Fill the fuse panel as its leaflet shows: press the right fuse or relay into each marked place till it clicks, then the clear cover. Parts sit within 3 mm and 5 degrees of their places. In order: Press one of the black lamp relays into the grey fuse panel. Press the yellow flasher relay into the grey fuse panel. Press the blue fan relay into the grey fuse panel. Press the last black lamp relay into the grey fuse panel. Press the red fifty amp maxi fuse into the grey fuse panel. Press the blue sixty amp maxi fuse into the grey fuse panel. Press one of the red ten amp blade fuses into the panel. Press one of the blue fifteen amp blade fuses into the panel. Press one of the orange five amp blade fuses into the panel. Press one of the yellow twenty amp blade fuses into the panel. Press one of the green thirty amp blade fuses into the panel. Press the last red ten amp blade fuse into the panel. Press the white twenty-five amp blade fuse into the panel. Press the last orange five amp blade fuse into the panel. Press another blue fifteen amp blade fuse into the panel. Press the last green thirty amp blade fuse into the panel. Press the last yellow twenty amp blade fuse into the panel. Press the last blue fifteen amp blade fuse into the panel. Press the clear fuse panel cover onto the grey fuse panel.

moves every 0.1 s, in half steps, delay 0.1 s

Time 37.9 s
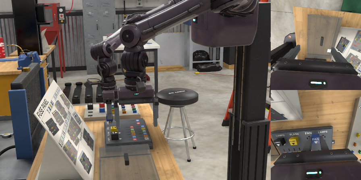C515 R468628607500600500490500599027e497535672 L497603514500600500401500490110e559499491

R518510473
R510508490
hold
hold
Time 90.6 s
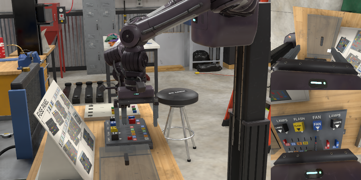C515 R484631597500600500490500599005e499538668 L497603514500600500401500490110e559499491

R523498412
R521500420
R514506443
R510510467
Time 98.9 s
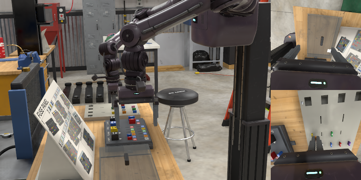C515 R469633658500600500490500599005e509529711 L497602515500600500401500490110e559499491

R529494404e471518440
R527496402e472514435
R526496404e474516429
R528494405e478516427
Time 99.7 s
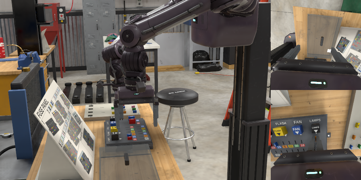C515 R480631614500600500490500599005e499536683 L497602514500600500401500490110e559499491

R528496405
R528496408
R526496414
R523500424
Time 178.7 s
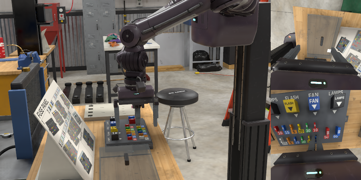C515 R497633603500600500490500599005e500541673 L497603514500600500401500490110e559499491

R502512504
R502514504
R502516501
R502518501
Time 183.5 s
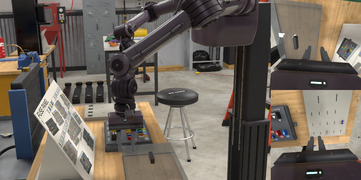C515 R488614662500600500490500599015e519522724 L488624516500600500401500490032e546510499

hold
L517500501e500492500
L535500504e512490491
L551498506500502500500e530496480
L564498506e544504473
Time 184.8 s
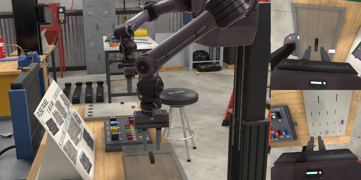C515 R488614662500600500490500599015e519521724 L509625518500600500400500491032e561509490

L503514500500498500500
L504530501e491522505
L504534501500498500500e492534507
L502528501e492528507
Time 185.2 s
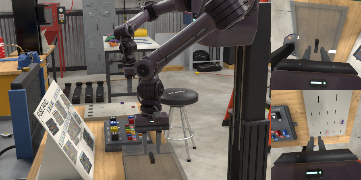C515 R488614662500600500490500599015e519521724 L509628518500600500400500490032e560511490

L502516501
hold
hold
L503498500500498500468
hold
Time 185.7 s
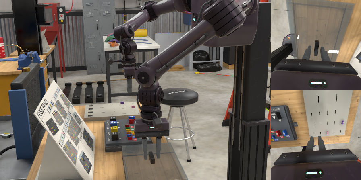C515 R488614662500600500490500599015e519521724 L509632518500600500401500490032e560515491

hold
hold
hold
hold
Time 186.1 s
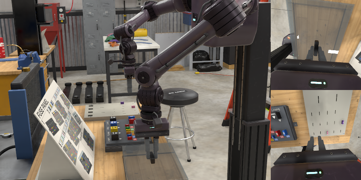C515 R488614662500600500490500599015e519521724 L509632518500600500401500489014e560515491

L504496501
L504480501
L502460501
L498438506
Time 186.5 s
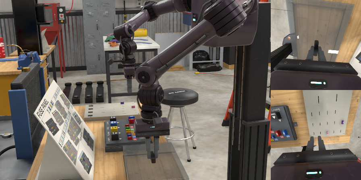C515 R488614662500600500490500599015e519521724 L509631518500600500401500489014e561514490

L497426513
L489434534
L480454558
L472470582e442492526
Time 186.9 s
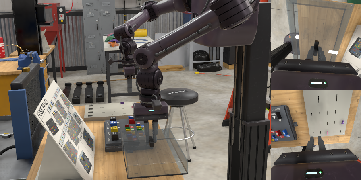C515 R488614662500600500490500599015e519521724 L508617521500600500401500489014e563509489

L468482597500502500500e424494540
L469492602
L472496602
L473496600
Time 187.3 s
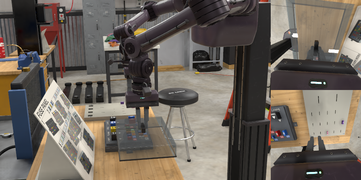C515 R488614662500600500490500599015e519521724 L501613541500600500401500489014e548509497

L473498600
L473498600
L473498600e437512578
L470496601e441506583
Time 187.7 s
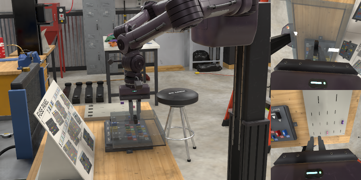C515 R488614662500600500490500599015e519521724 L495613564500600500401500489014e534513510

L471496599
L475496592
L479500583
L486518557
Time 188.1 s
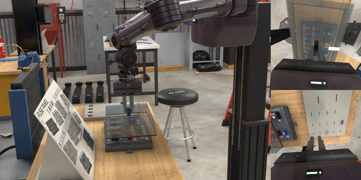C515 R488614662500600500490500599015e519521724 L488613586501600500401501489014e523515528

L493532532
L499534512
L500528500
L502516497
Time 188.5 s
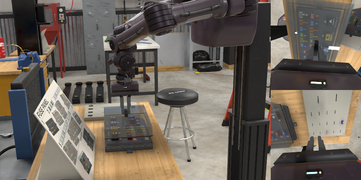C515 R488614662500600500490500599015e519521724 L485619596500600500401500490014e520519538

hold
hold
hold
hold
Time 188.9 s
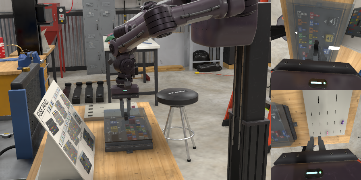C515 R488614662500600500490500599015e519521724 L485622595500600500401500490014e520521539

hold
L504498495
hold
hold
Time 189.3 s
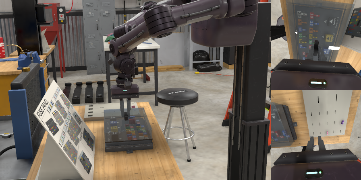C515 R488614662500600500490500599015e519521724 L485622595500600500401500490014e520521538

hold
L503502500
L503508502
L504510501
L504512498
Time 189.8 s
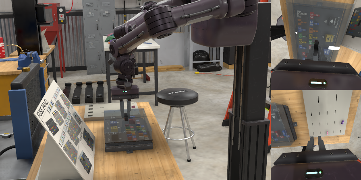C515 R488614662500600500490500599015e519521724 L485623596500600500401500490014e520521539

L502514497
L502514497
L503516500
L503522500
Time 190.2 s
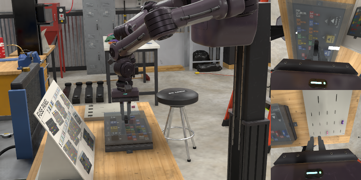C515 R488614662500600500490500599015e519521724 L485625595500600500401500490014e520523540

L504522498
L504520498500500500500
L504514498
L504506498
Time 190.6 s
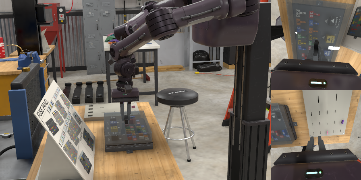C515 R488614662500600500490500599015e518521724 L485626595500600500401500490014e520523540

L504500498e498494503
L504494498
L504492498
hold
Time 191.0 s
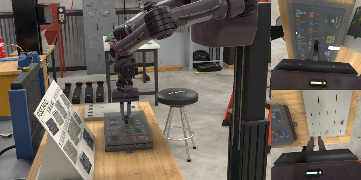C515 R488615662500600500490500599015e519521724 L485626595500600500401500490014e520522540

hold
L503494500500500500518
hold
hold
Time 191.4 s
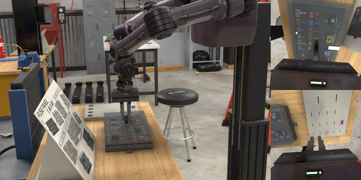C515 R488614662500600500490500599015e519521724 L485626595500600500401500490014e520522540

hold
hold
hold
hold
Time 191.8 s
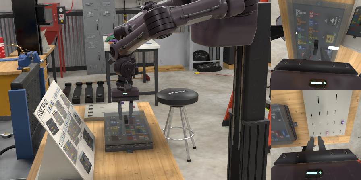C515 R488614662500600500490500599015e519521724 L485625596500600500401500490032e520522540

L504500498
L504492498
L504476498
L504458495
L506442489
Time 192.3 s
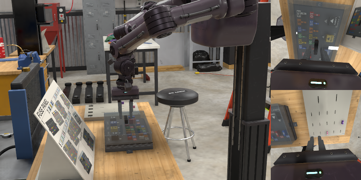C515 R488614662500600500490500599015e519521724 L485623596500600500401500490032e520520539

L505434474
L508436453
L510444442
L508456441e515456458
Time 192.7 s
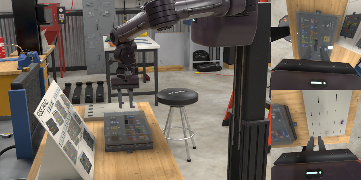C515 R488614662500600500490500599015e519521724 L486609590500600500401500490032e521513531

L509468449e514452468
L508478463e511470476
L506488479
hold
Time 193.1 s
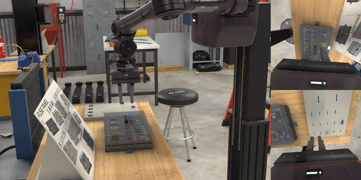C515 R488614662500600500490500599015e519521724 L487602579500600500401500490032e525505522

hold
L501498498
hold
hold
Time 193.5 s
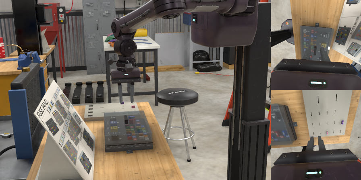C515 R488614662500600500490500599015e519521724 L487601578500600500401500490032e526504522

hold
hold
hold
hold
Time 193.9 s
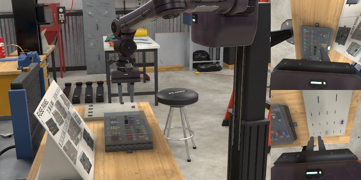C515 R488614662500600500490500599015e519521724 L487601578500600500401500490032e526504522

hold
hold
hold
hold
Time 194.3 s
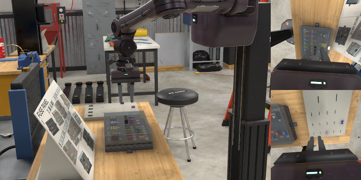C515 R488614662500600500490500599015e519521724 L487601578500600500401500490032e526504522

done
